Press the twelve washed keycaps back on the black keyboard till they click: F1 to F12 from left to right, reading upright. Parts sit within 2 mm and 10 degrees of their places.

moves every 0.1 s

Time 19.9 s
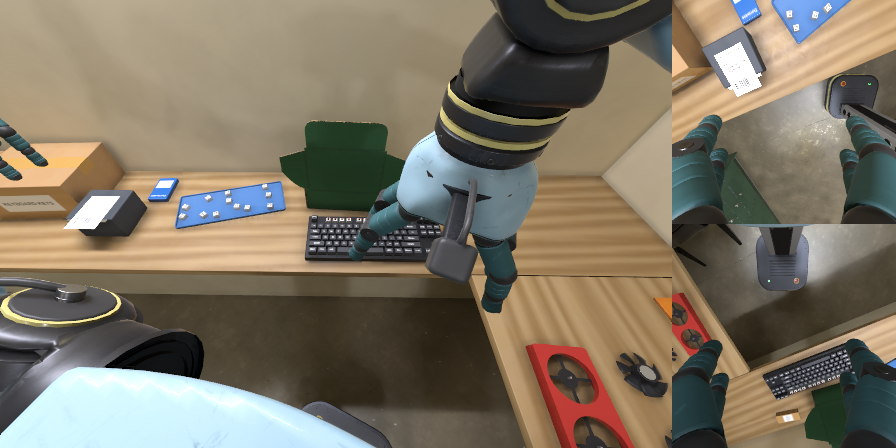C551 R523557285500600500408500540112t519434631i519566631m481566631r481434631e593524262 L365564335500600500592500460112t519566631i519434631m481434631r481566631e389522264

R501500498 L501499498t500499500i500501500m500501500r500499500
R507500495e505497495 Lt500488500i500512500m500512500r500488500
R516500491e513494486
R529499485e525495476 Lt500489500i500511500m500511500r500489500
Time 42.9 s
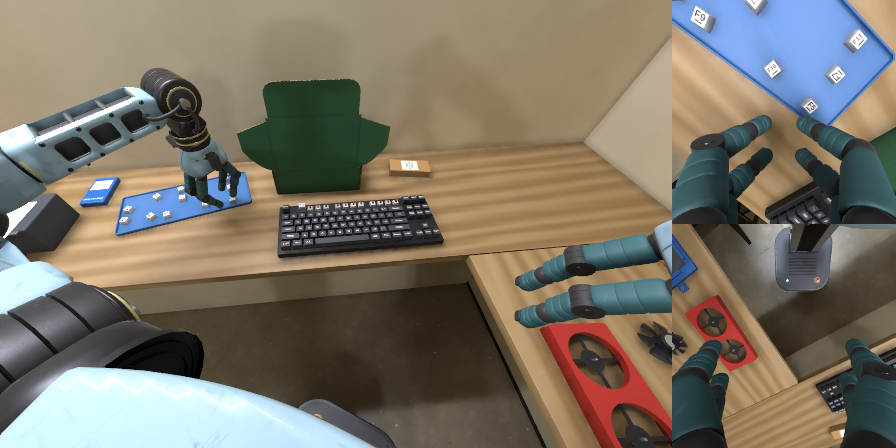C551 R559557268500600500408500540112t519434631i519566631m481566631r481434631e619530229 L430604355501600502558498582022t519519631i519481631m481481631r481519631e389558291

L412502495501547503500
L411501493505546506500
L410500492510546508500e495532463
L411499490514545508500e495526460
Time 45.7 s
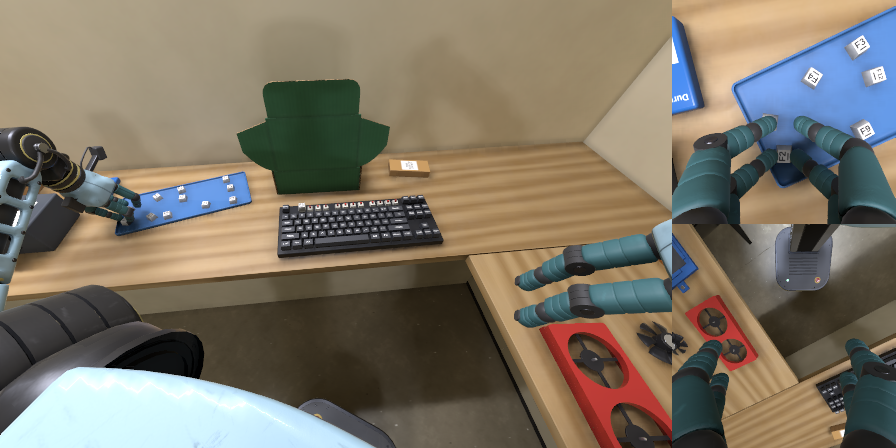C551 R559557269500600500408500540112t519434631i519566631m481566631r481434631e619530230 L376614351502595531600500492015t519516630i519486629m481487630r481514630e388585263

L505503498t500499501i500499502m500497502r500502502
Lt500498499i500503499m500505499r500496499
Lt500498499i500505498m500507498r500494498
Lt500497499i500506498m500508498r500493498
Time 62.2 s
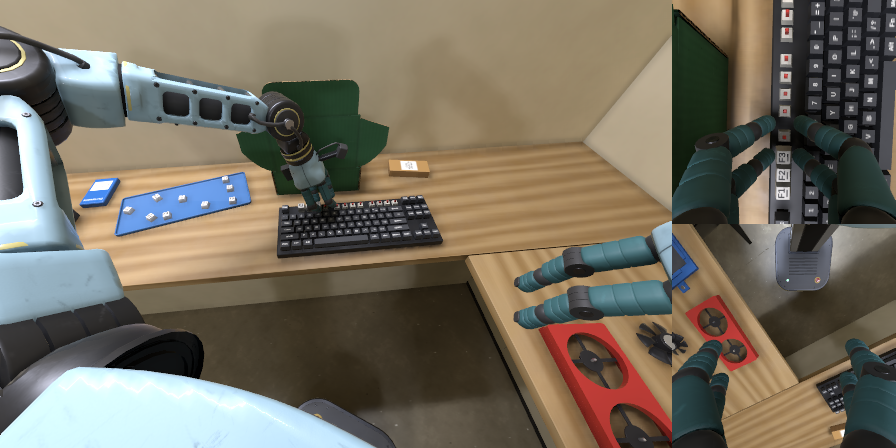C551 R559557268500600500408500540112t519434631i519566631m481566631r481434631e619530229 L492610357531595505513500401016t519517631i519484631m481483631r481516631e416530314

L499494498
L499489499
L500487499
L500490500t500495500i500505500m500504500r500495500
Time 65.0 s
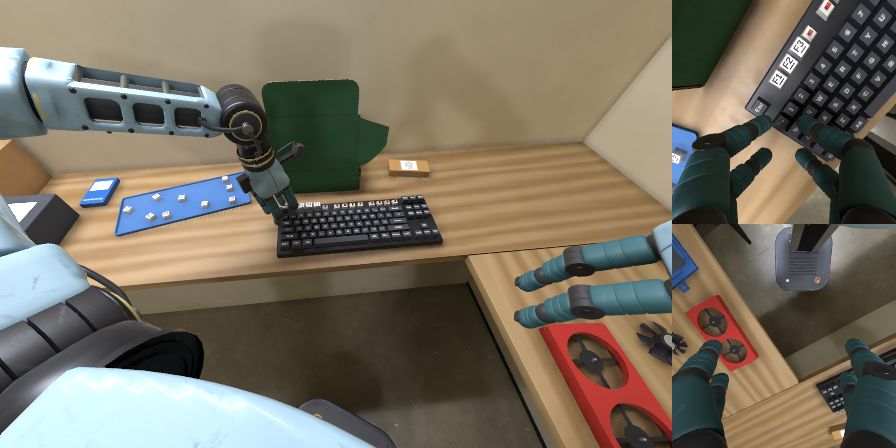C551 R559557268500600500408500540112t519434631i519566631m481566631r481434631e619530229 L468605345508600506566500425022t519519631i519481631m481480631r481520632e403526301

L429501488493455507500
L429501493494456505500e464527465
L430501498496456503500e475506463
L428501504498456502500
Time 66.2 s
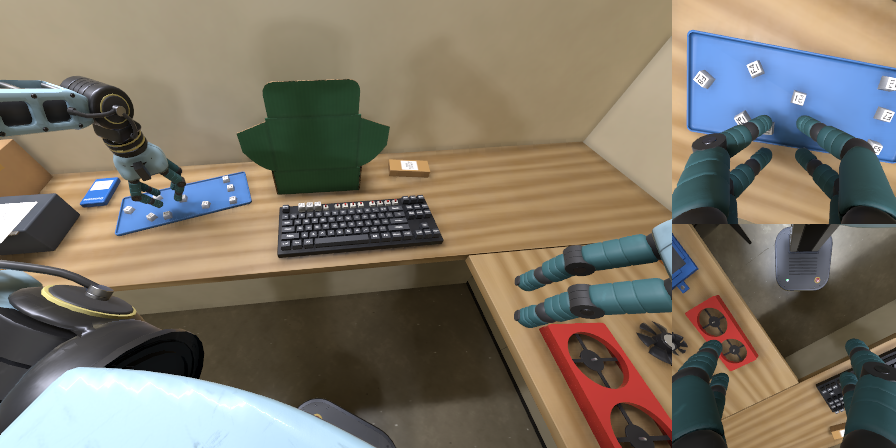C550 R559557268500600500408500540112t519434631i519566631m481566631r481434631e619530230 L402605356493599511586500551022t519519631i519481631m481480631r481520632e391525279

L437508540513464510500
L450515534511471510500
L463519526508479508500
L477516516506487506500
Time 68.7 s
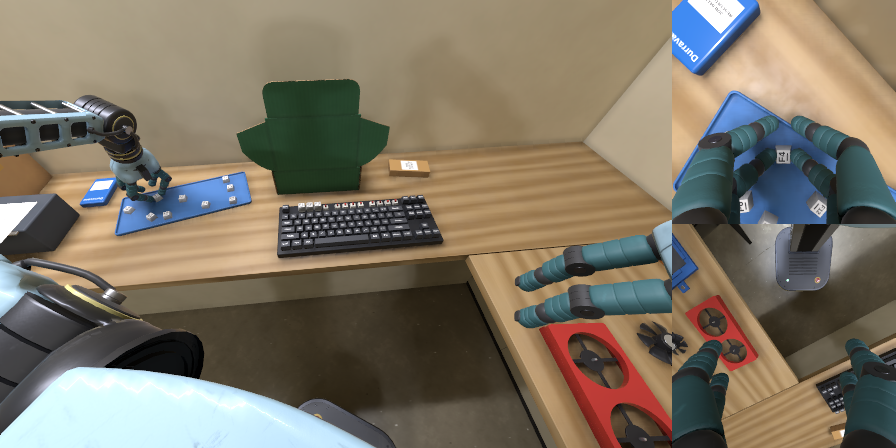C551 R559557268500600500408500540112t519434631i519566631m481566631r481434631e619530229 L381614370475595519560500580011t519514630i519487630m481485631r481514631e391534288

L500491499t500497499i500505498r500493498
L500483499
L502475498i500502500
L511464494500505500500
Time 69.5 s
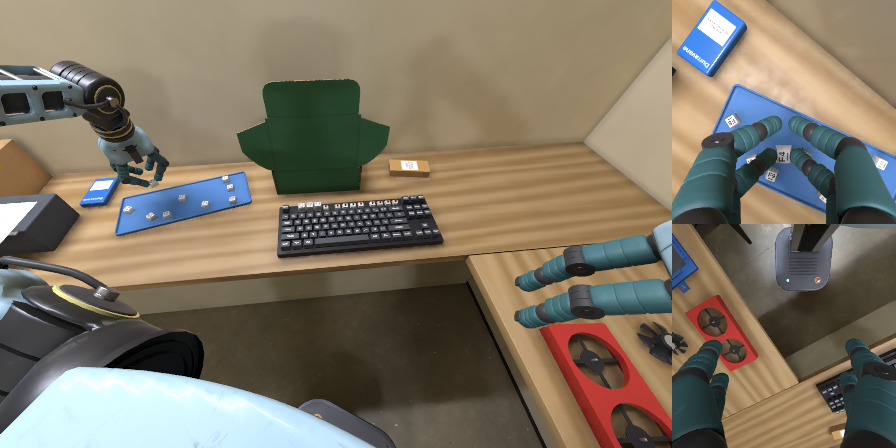C551 R559557268500600500408500540112t519434631i519566631m481566631r481434631e619530229 L390598367478595523573500568007t519512630i519489630m481486631r481514631e392523281

L578466473499544500500t500501501
L582471473499547500500r500499500
L584475475499549500500
L584481478499549499500r500498499
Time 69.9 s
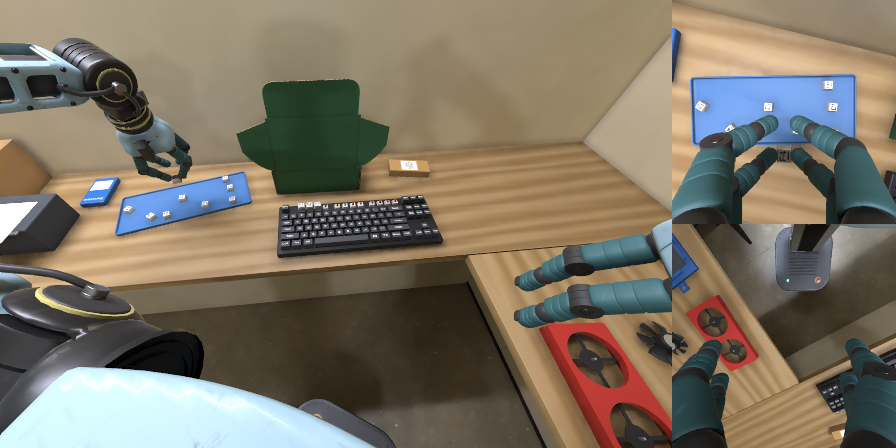C550 R559557268500600500408500540112t519434631i519566631m481566631r481434631e619530230 L414589360490595530596501528010t519513631i519487631m481486632r481515632e392519274

L585486481499550499500
L585491484499550499500m500502499r500498499
L585496487500550499500e499524532
L584502489500549499500r500498500e503528541
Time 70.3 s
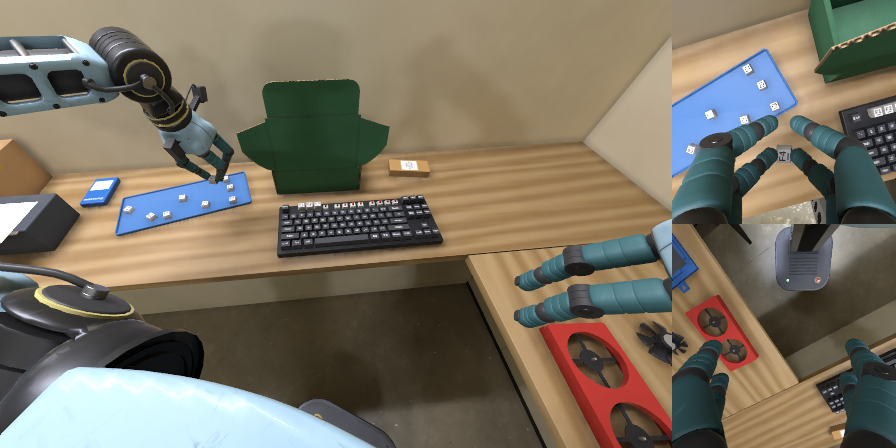C550 R559557268500600500408500540112t519434631i519566631m481566631r481434631e619530230 L437585356503595530599502484010t519513631i519487631m481486632r481514631e391524279

L582507492500549498500e512520545
L581512495500549498500m500502499r500497500e524505547
L580517498500549498500r500497499
L580523501500550498500
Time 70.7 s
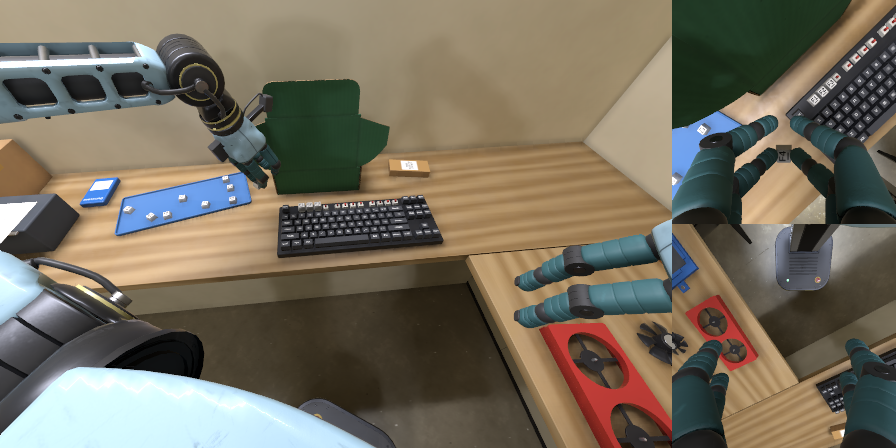C551 R559557268500600500408500540112t519434631i519566631m481566631r481434631e619530229 L465588354518596523574502433010t519513631i519487631m481486631r481514632e397526292

L580529503500549498500
L574534505500546497500r500497499
L566536506500540497500
L552534506500532497500
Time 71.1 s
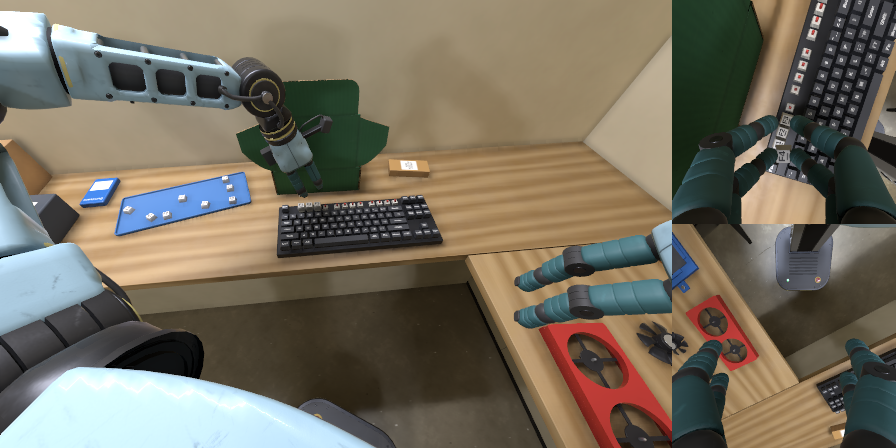C551 R559557268500600500408500540112t519434631i519566631m481566631r481434631e618530229 L487597356527596511535501406010t519513631i519487631m481486631r481514631e412522307

L538530504500524497500m500503499
L523520502500515497500
hold
hold
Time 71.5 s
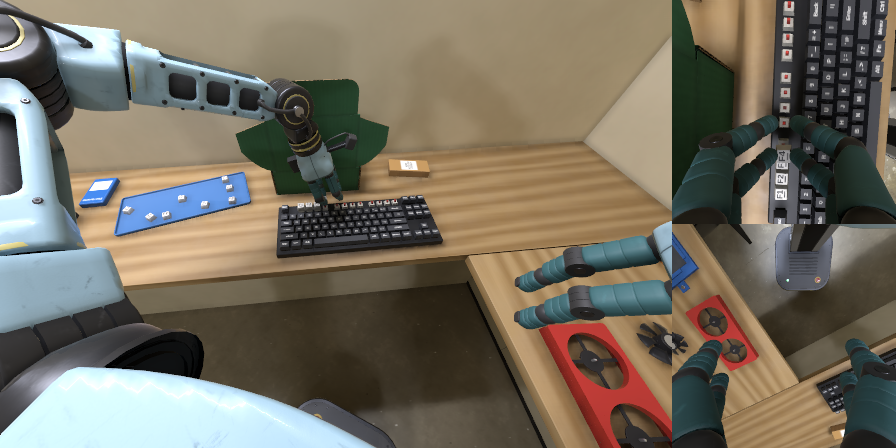C551 R559557268500600500408500540112t519434631i519566631m481566631r481434631e618530229 L496604357530595505515500401010t519513631i519487631m481486631r481514631e421525314

Lr500497499
Lr500497498
hold
L500500499m500504499
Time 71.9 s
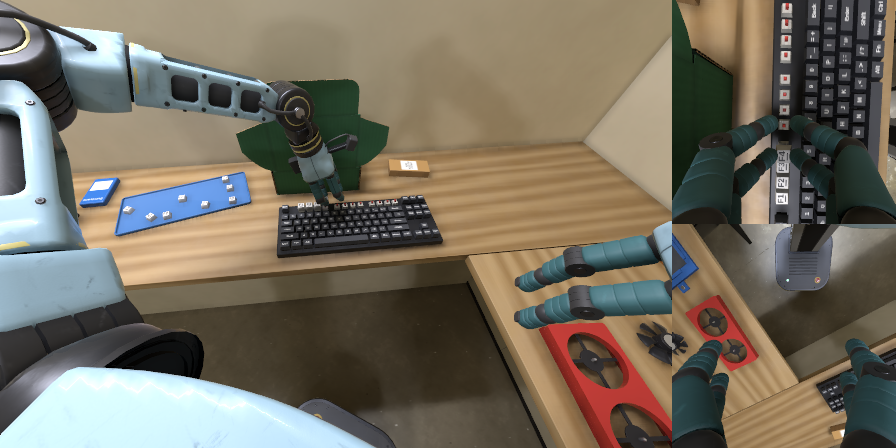C551 R559557268500600500408500540112t519434631i519566631m481566631r481434631e619530229 L497605358531595504514500401010t519513631i519487631m481486631r481513631e421526314

L500500499
L500501499
L500503499500500501500r500497499
L500505499
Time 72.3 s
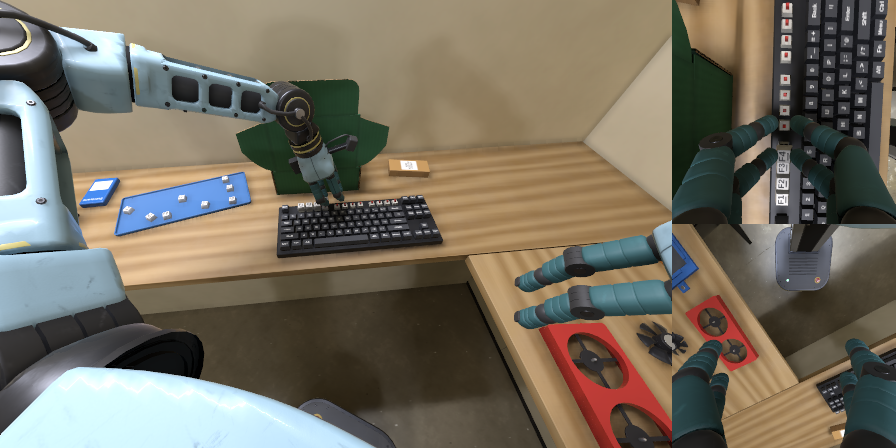C551 R559557268500600500408500540112t519434631i519566631m481566631r481434631e619530229 L497606358531595504514500401010t519513631i519487631m481487631r481514631e421526314

L500508499
L499510499m500503498
L499509499
L499507499t500503500i500497500m500500499r500500499
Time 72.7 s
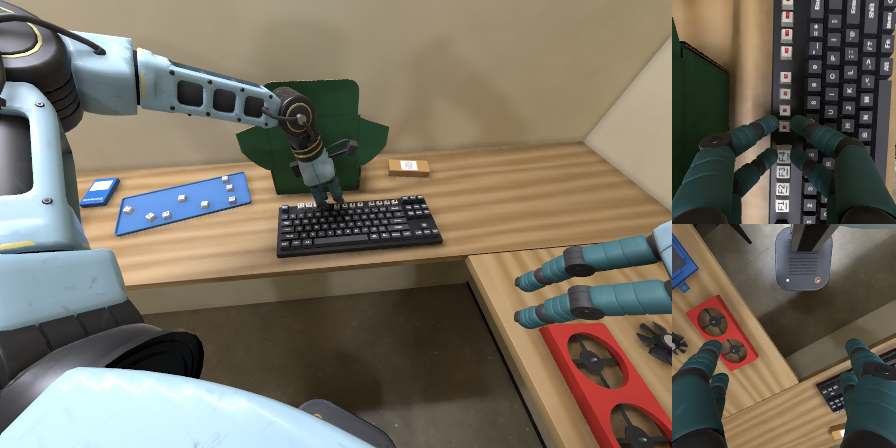C551 R559557268500600500408500540112t519434631i519566631m481566631r481434631e619530229 L497608358530595504514500401010t519513631i519487631m481487631r481514631e422526315

L500504499m500499499r500501500
L500503499t500503500
Lm500499499r500501500
L500499499m500499500
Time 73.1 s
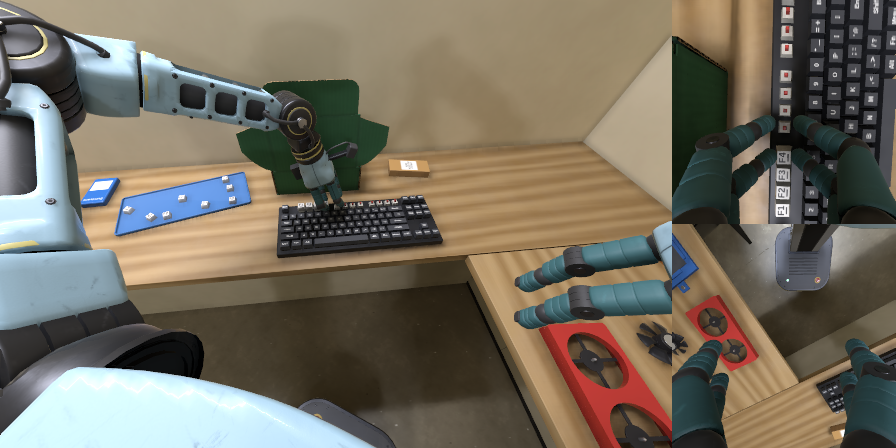C551 R559557268500600500408500540112t519434631i519566631m481566631r481434631e619530229 L497610358530595504514500401016t519516631i519484631m481485630r481515631e422527315

L499493499m500499500
L499488499m500499501r500501501
L500488499
L500491499t500495500i500505500m500502501r500496500
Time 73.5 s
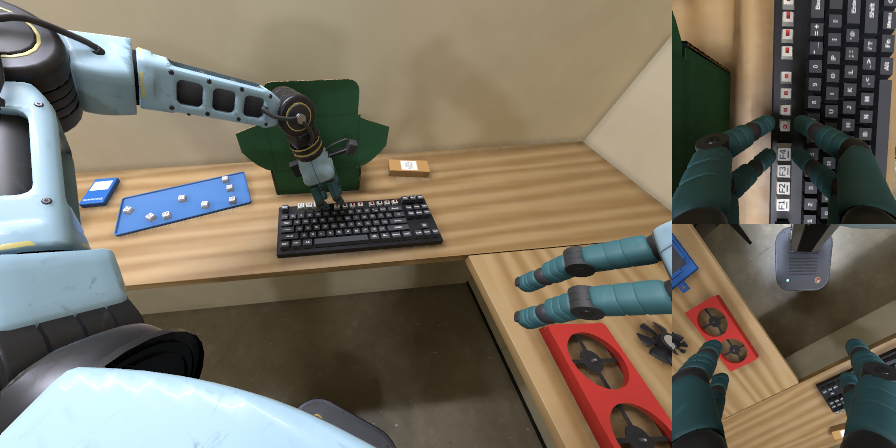C551 R559557268500600500408500540112t519434631i519566631m481566631r481434631e619530229 L497607358530595504514500401017t519517631i519484631m481484630r481516631e422526315

Lm500503501r500495500
L500498499t500495500i500505500m500504501r500495500
L500500499t500496500i500504500m500505500r500496500
L500502499t500497499i500505499m500504499r500496499
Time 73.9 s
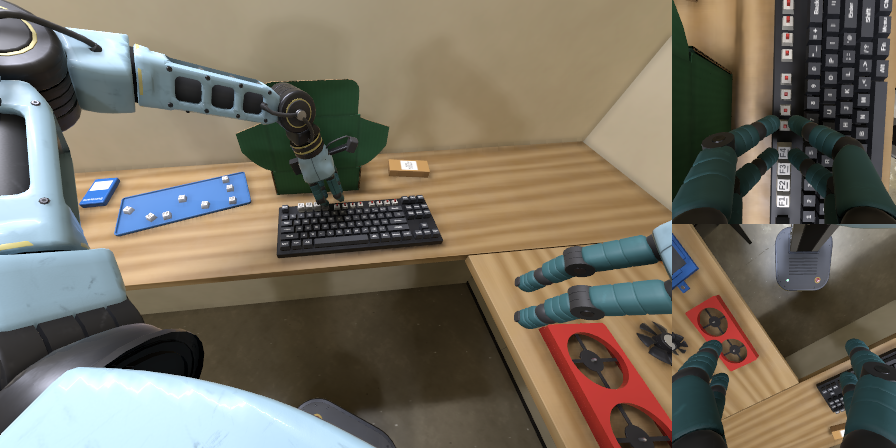C551 R559557268500600500408500540112t519434631i519566631m481566631r481434631e619530229 L497606358530595504514500401006t519511631i519489631m481488631r481511631e422526314

L500505499t500499500i500501500m500502500r500499500
L501507499m500501500
L501508499i500499500
L501508499
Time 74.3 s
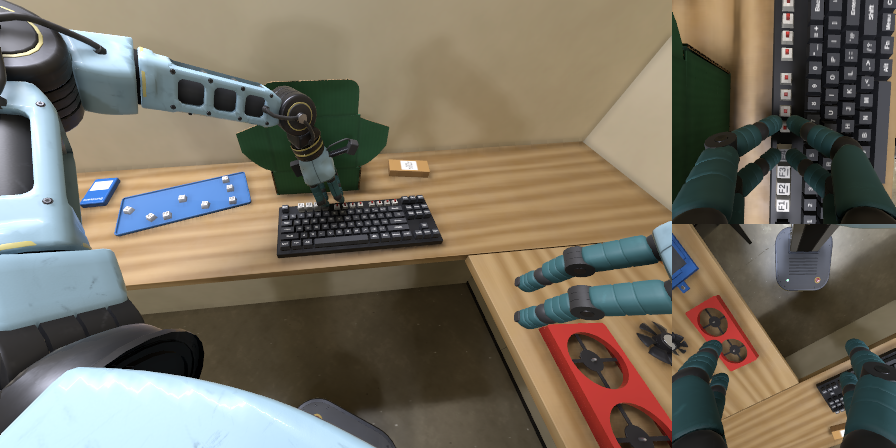C551 R559557268500600500408500540112t519434631i519566631m481566631r481434631e619530229 L497608358530595504514500401003t519510631i519490631m481490631r481509630e422526315

L501508499
L501508500m500501500
L500508500
hold
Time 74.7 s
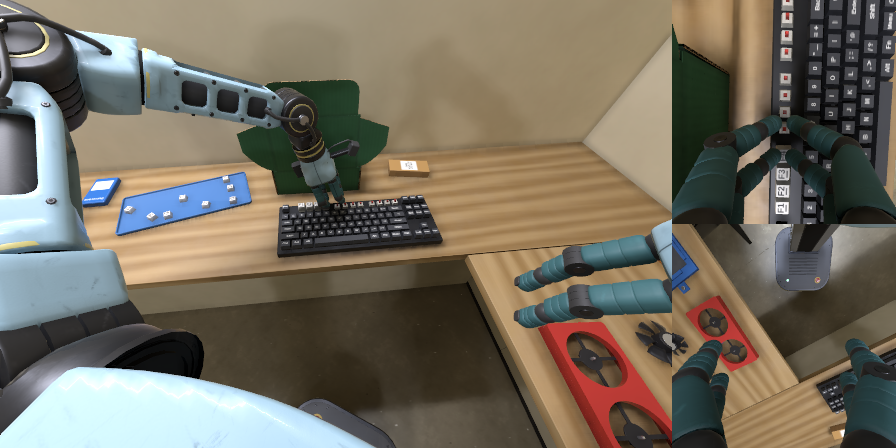C550 R559557269500600500408500540112t519434631i519566631m481566631r481434631e619530230 L497608359530595505514501401004t519510631i519490631m481490631r481509630e423526316

Lr500501502
hold
Lm500502500
hold
L500504500t500508500i500491500m500492500r500512502
L500496500t500509500m500490500r500514502
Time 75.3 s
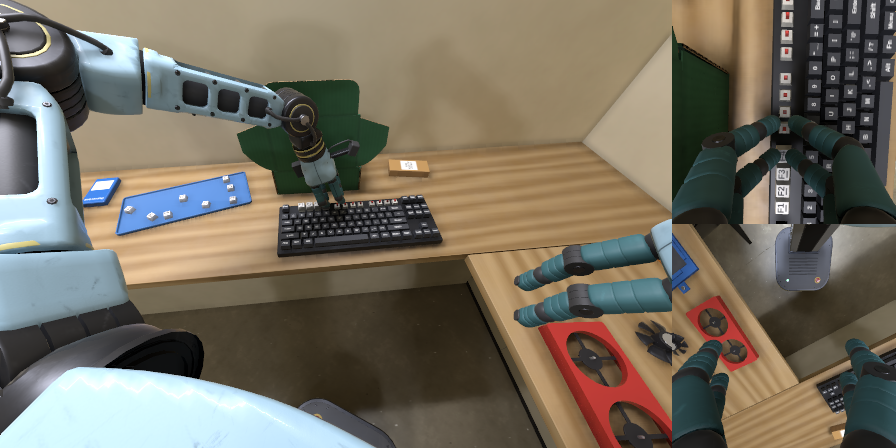C550 R559557269500600500408500540112t519434631i519566631m481566631r481434631e619530230 L497609359530595504514500401011t519514631i519487631m481487631r481511630e423526316

L496488498i500492500m500489500r500516502
L484482493500500498500m500494500r500513502
L466482487501500497500m500499500r500502500
L444488480501500496500r500497499
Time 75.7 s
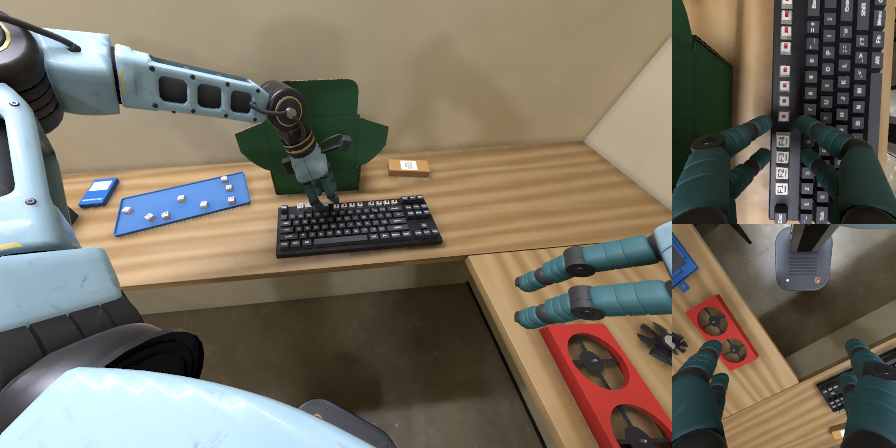C551 R559557268500600500408500540112t519434631i519566631m481566631r481434631e618530229 L492604356531595505514501401022t519519631i519481631m481480631r481524632e417526312

L429493478500500496500r500495499
L421497479500500495500r500496499
L421500482500500495500
L426501487500501495500e450622448
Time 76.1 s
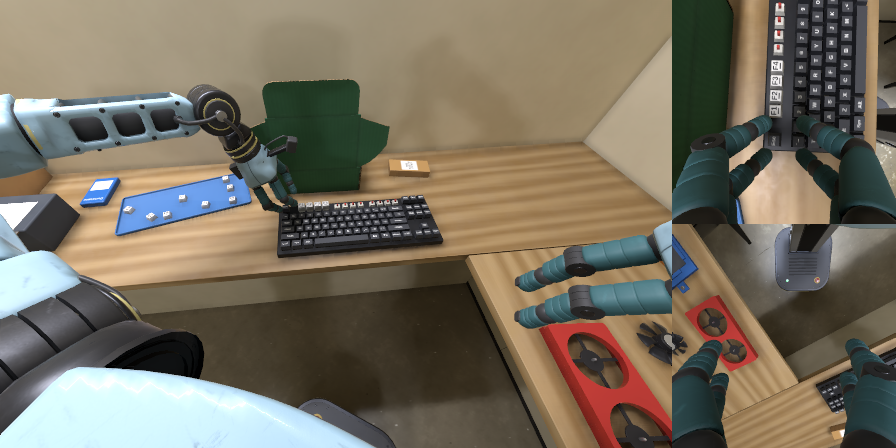C551 R559557268500600500408500540112t519434631i519566631m481566631r481434631e619530229 L468602351537593507515501401022t519519631i519481631m481481631r481520631e395540298

L432502493500500495500e475619455
L437503501499499495500
L440504509499498496500
L446505519499497496500
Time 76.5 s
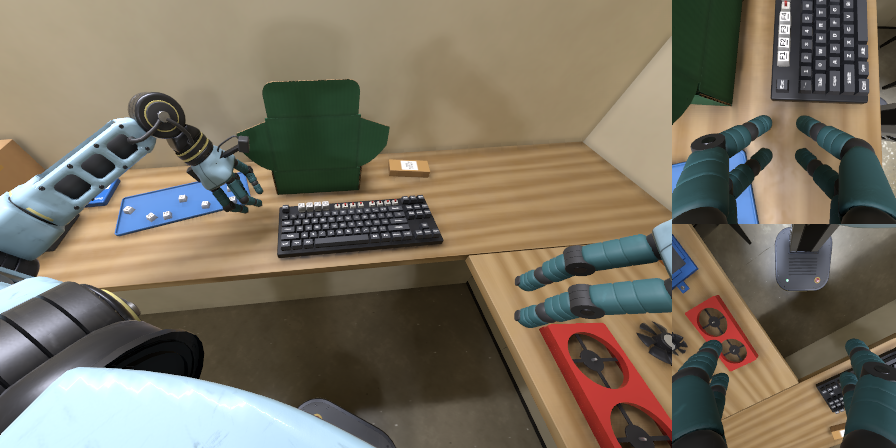C551 R559557268500600500408500540112t519434631i519566631m481566631r481434631e619530229 L450603352543590507515501401022t519519631i519481631m481481631r481519631e389572285

L454506527500496496500
L463509532501495496500
L472512534501495496500
L481516530501495497500
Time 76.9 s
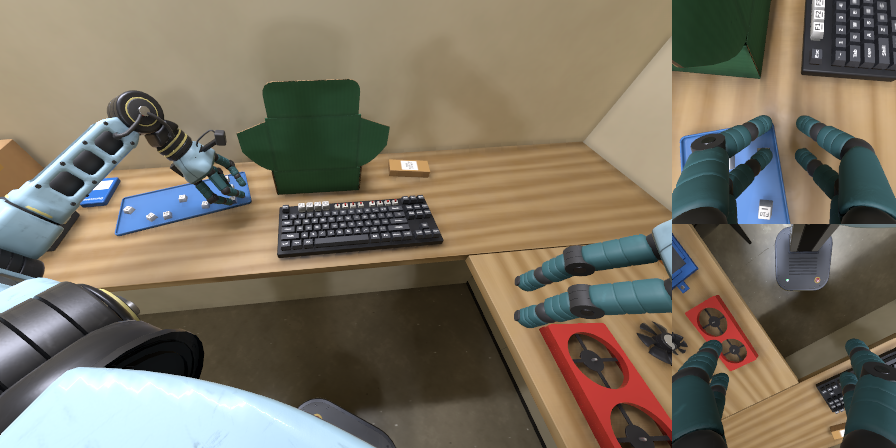C551 R559557268500600500408500540112t519434631i519566631m481566631r481434631e619530229 L439606361548587509519500402022t519519631i519481631m481481631r481519631e389574285

L488518524501496498500
L493514515
L496508508
hold
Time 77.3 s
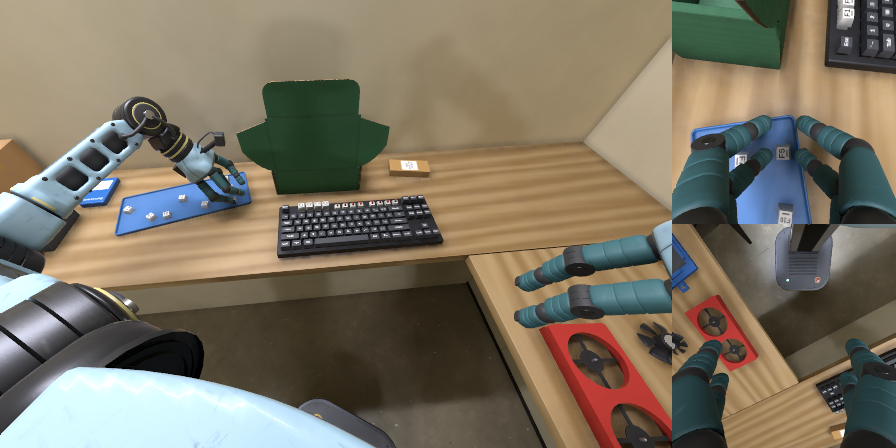C551 R559557268500600500408500540112t519434631i519566631m481566631r481434631e619530229 L436610366549587511522500402022t519519631i519481631m481481631r481519631e389572287

hold
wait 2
L501503498t500497499i500503499m500503499r500496499
L501507499t500495498i500507498m500507498r500493498
L501509500t500498499i500503499m500503499r500497499
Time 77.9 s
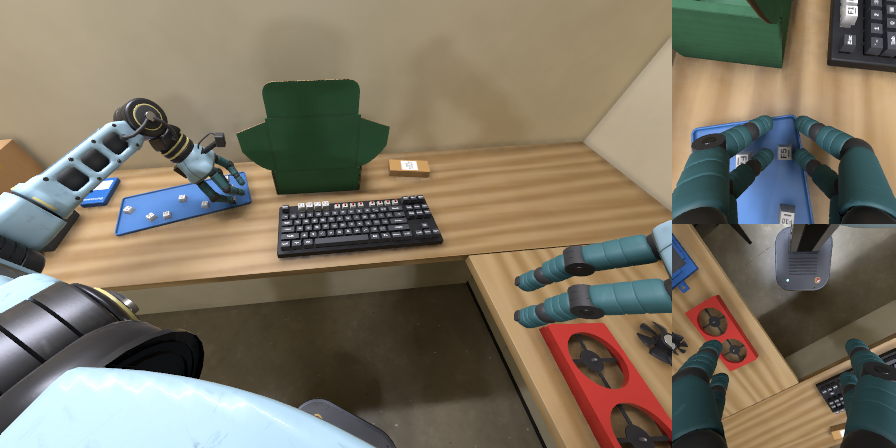C551 R559557268500600500408500540112t519434631i519566631m481566631r481434631e619530229 L436611367548587511522500402017t519517630i519483630m481483630r481517630e389572287

L500507503t500497500i500505499m500505499r500495499
L499505504t500502501i500497501m500498501r500502501
L499504504t500498501i500501501m500502501r500499501
L499503502501499500500t500499500i500502500m500502500r500498500
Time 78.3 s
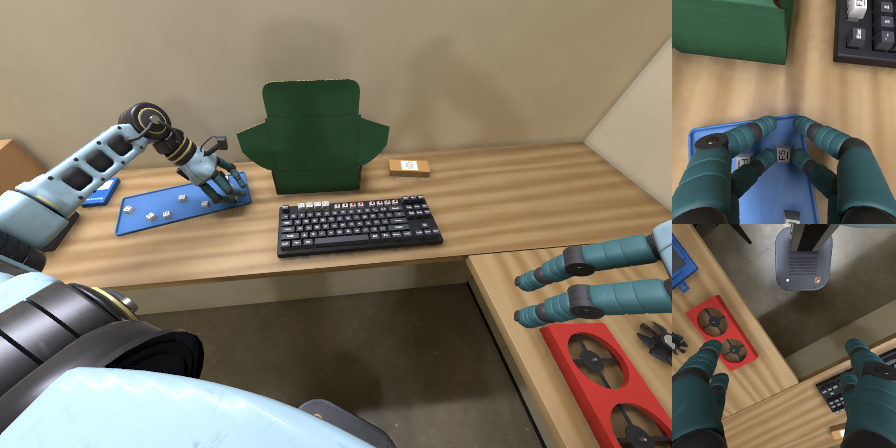C551 R559557268500600500408500540112t519434631i519566631m481566631r481434631e619530229 L436613368549587511522500402015t519516631i519485630m481485630r481515630e390571288

Li500502501m500502501r500499501
Lt500498499i500503499m500503499r500497499
L500500499500500500500t500497499i500504498m500505498r500494498
Lt500497499i500505498m500506498r500493498
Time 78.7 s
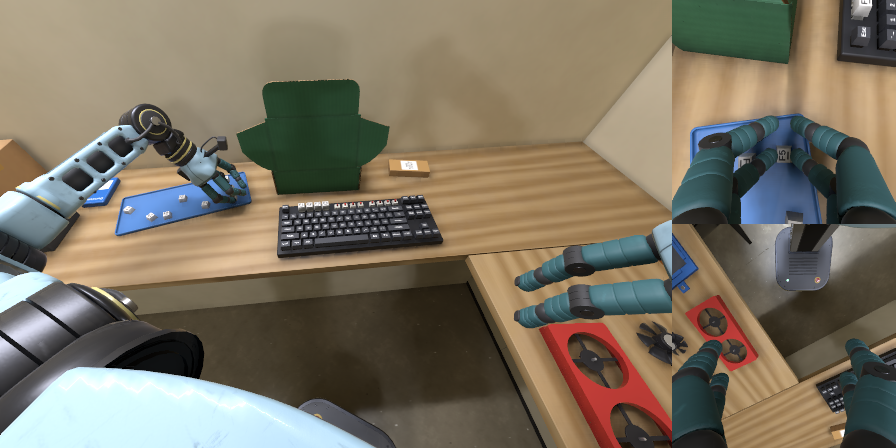C551 R559557268500600500408500540112t519434631i519566631m481566631r481434631e619530230 L436614368548587512523500403009t519513630i519488630m481486630r481514631e390571288

L500499499i500503499m500505498
L500495499r500494498
L500490499t500499500
L501482499
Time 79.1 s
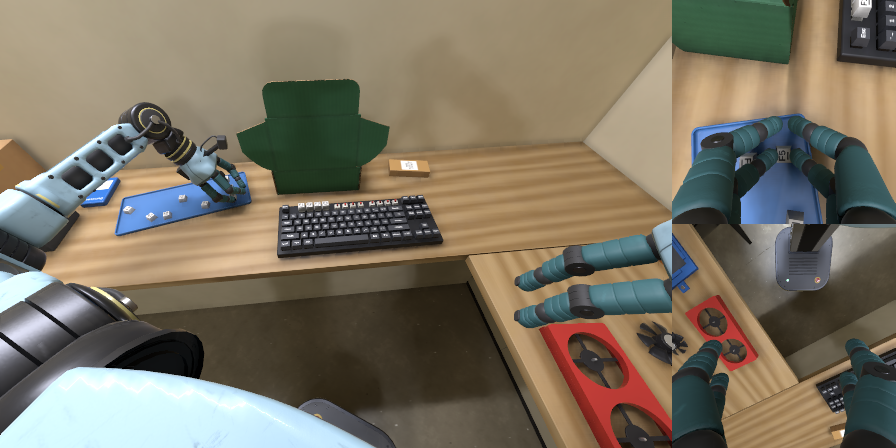C551 R559557268500600500408500540112t519434631i519566631m481566631r481434631e619530229 L436613369549587511523500403004t519511629i519491629m481487630r481513631e390570288

L501476497
L503470492
L505465486t500503501i500496502m500500501r500500501
L510458478
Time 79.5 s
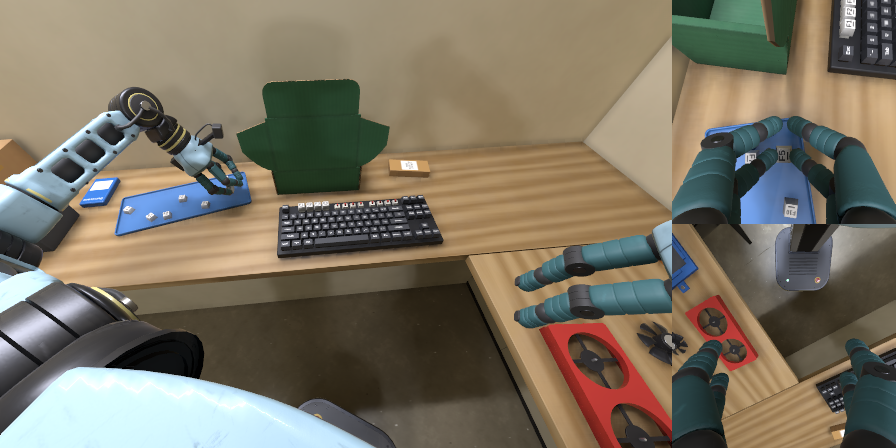C551 R559557268500600500408500540112t519434631i519566631m481566631r481434631e619530229 L437605367549587512523500403004t519511630i519490629m481486631r481514631e389570288

L514452471t500503501
L520453467t500501501
L526459466r500499499
L532467469m500502500r500498499
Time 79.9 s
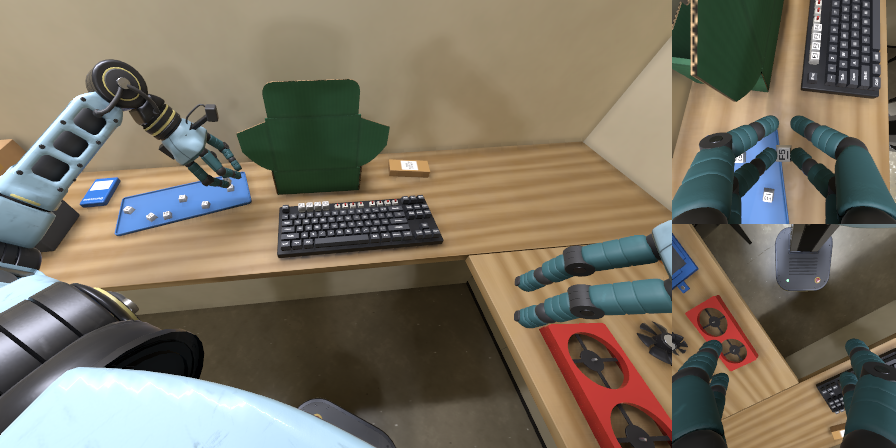C551 R559557268500600500408500540112t519434631i519566631m481566631r481434631e619530229 L442592359548587512523501403010t519513631i519487631m481486632r481514632e389572286

L537474472
L542481477
L547488481500502499500
L552495487500502499500m500502499r500498499
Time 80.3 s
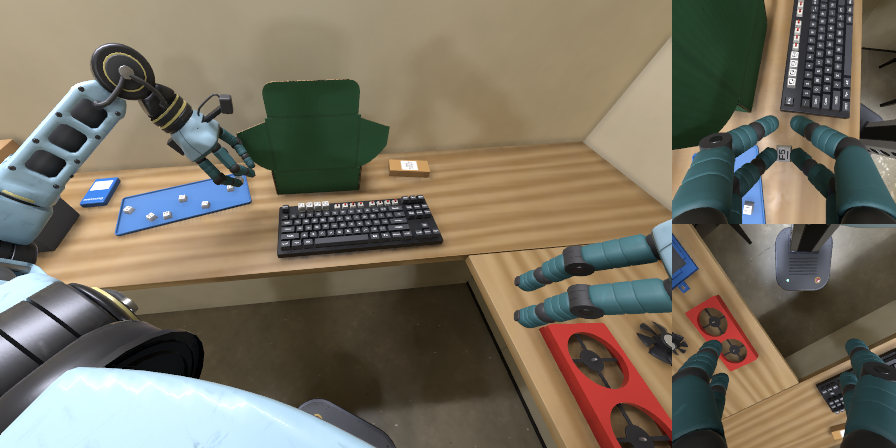C551 R559557268500600500408500540112t519434631i519566631m481566631r481434631e619530230 L454585352548587512523501403010t519513631i519487631m481486632r481514631e389569288

L557502491
L561509497500502499500m500503499
L564515501500503499500e519409524
L568523507500503499500m500503499e538407533
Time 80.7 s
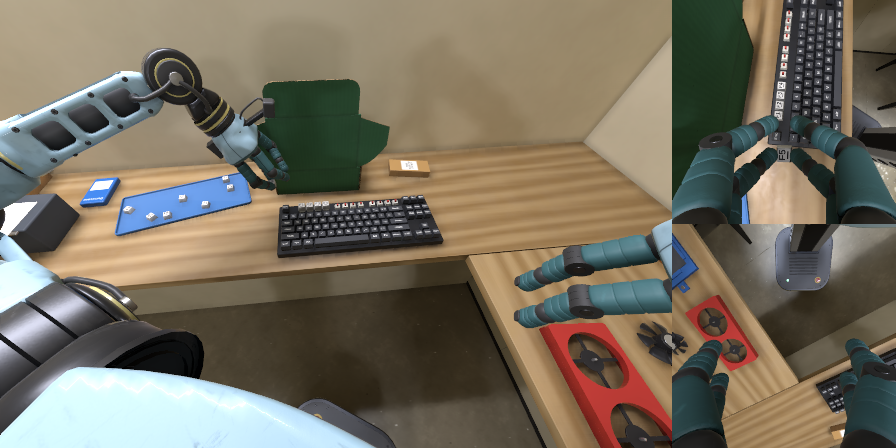C551 R559557268500600500408500540112t519434631i519566631m481566631r481434631e619530230 L471587351548587510520501402010t519513631i519487631m481486632r481514631e390549293

L573529511500503499500r500497499
L574535514500504498500
L570538515501504498500
L558537513501504498500m500503498
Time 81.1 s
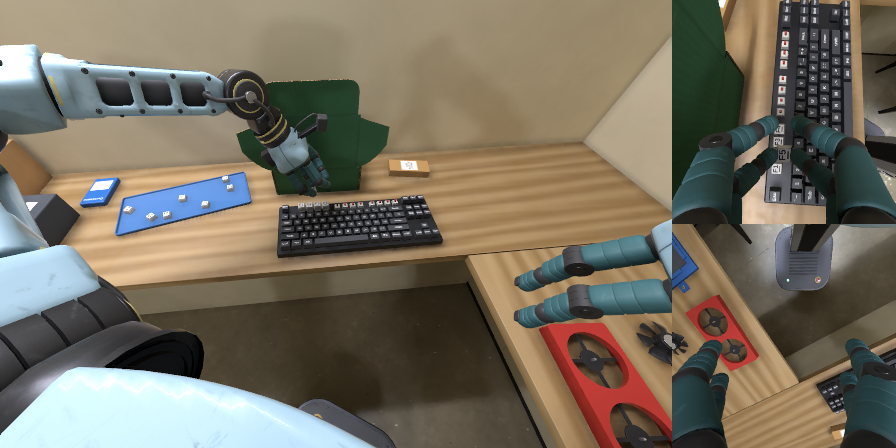C551 R559557268500600500408500540112t519434631i519566631m481566631r481434631e619530230 L492596356548588508516500401010t519513631i519487631m481486631r481514631e407528306

L544532510501503498500
L527522505
L514512502
Lr500496499
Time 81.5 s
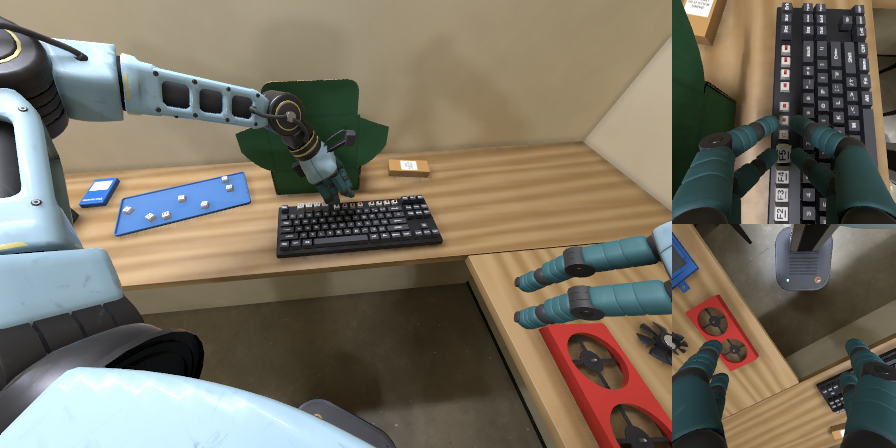C551 R559557268500600500408500540112t519434631i519566631m481566631r481434631e618530229 L503604358549587506514500401010t519513631i519487631m481487631r481514631e418528313

hold
hold
hold
Lm500503500
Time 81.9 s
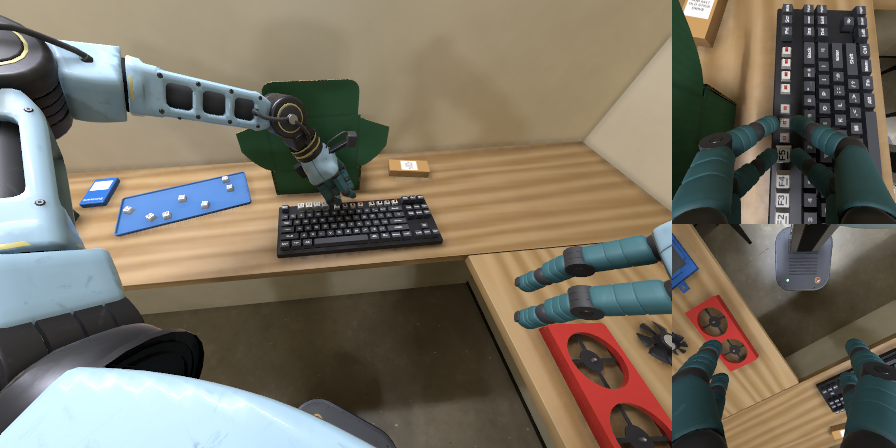C551 R559557268500600500408500540112t519434631i519566631m481566631r481434631e619530229 L503605359549587507514500401010t519513631i519487631m481486631r481514631e418528314

hold
hold
L498502498
L498505498
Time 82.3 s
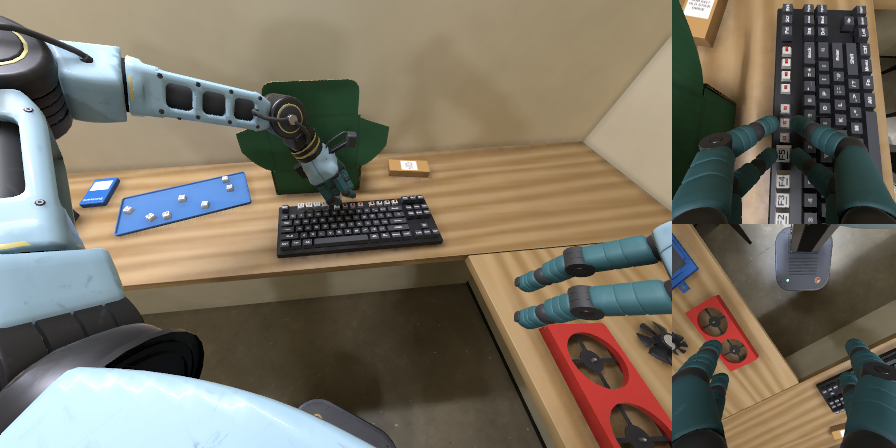C551 R559557268500600500408500540112t519434631i519566631m481566631r481434631e619530229 L503605359549587507514500401010t519513631i519487631m481486632r481513631e418528314

L498508498
L498509498
L499509499
L499507499t500503500i500496501m500500499r500500499
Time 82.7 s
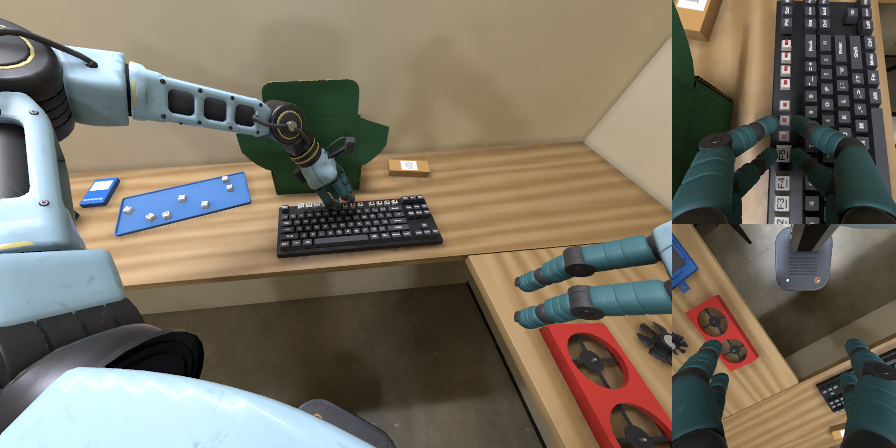C551 R559557268500600500408500540112t519434631i519566631m481566631r481434631e619530229 L503608358549587507514500401010t519513631i519487631m481486632r481513631e418529314

L500505499i500496500
Lm500499498r500501499
Lm500499499
Lr500501500
